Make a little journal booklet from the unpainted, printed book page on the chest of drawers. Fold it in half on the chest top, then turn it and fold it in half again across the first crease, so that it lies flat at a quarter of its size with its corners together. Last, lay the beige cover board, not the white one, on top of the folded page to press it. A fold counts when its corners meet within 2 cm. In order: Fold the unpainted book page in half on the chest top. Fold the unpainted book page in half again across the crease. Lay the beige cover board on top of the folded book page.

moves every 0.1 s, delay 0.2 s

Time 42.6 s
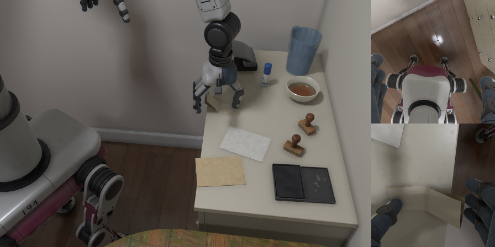C546 R518669432498600500400498502084t500449645i523551647m500551646r477551647e486540441 L438625488500600500581500441126t500576645i523426647m500426647r477426647e377527520

Rt500506500i500496500m500496500r500496500
Rt500508500i500495500m500495500r500495500
Rt500497501i500501500m500501500r500499500
Rt500495501i500502500m500502500r500502500
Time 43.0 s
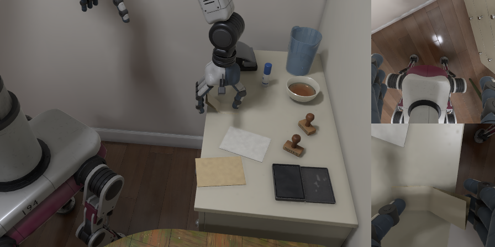C546 R519669432497600500400497502076t500453644i523547647m500547646r477547647e486540441 L437626488500600500581500441126t500576645i523426647m500426647r477426647e377527520

R498504500500500503500t500497501i500499500m500499500r500499500
R502504500500500505500t500502500i500496500m500496500r500497500
R504503500500500507500t500507500i500495500m500495500r500495500
R505503500500500508500t500509500i500494500m500494500r500494500
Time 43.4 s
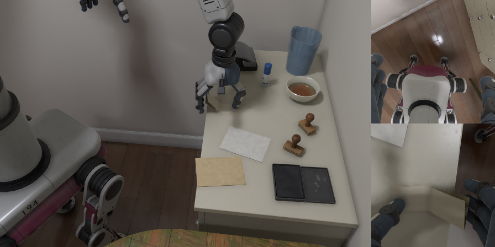C546 R519669432495600500400495502076t500453645i523546647m500546647r477546647e486541441 L437626488500600500581500441126t500576645i523426647m500426647r477426647e377527520

R504503500500500509500i500495500m500495500r500495500
R504503500500500509500t500509500i500493500m500493500r500494500
R503503499500500509500t500510500i500493500m500493500r500493500
R503503499500500509500t500509500i500493500m500493500r500493500
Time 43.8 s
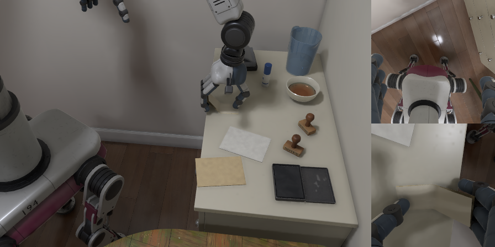C546 R521668432487599500401487502062t500460644i523540647m500540647r477540647e487544440 L437626488500600500581500441126t500576645i523426647m500426647r477426647e377527520

R503503499500500509500t500509499i500493499m500493499r500493499
R503503500500500508500t500508499i500493499m500493499r500493499
R504503499500500507500t500507499i500494499m500493499r500493499
R504503499500500505500t500506500i500495500m500494500r500494500
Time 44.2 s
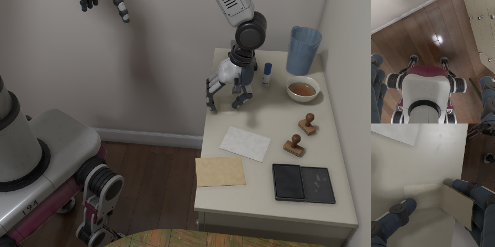C546 R523668432477597500403477502043t500471643i523531646m500531646r477532646e489548438 L438626488500600500581500441126t500576645i523426647m500426647r477426647e377527520

R503503499500500503500t500505500i500495500m500495500r500495500
R503503500t500504501i500495500m500495500r500495500
R503503500t500503501i500495500m500495500r500496500
R503503500500500501500t500503501i500495500m500495500r500496500
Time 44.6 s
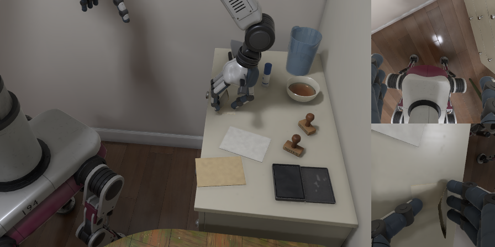C546 R525668432472596500404472502029t500478642i523525646m500525646r477525646e491551436 L438626488500600500581500441126t500576645i523426647m500426647r477426647e377527520

R503503500500500502500t500503501i500495500m500496500r500496500
R503503500t500503500i500496499m500496499r500495499
R503503499t500503500i500496499m500496499r500495499
Ri500496500m500496500
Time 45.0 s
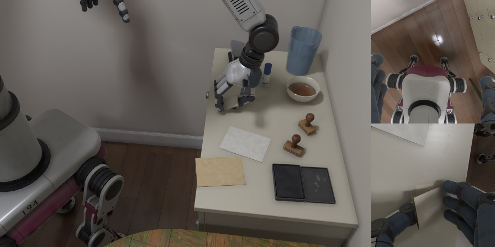C546 R526669432471596500404471502019t500484642i523520646m500520646r477520646e492553435 L438626488500600500581500441126t500576645i523426647m500426647r477426647e377527520

Rt500501501m500496500r500497500
hold
R500501500t500498502m500498500r500499501
hold
